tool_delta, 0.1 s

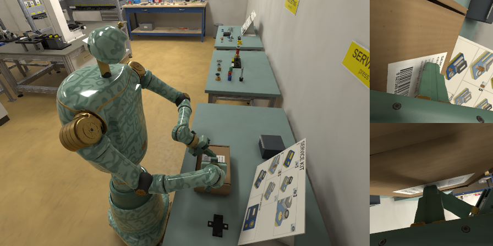R 116 761 644, 14 57 81, -99 1 16, 0. L 118 762 686, 76 64 -12, 63 -77 -9, 0. Base. Camera 853, -2 62 78, 100 4 0

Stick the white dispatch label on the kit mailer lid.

R501500501499500500501 L500499501500500500500 B500500500
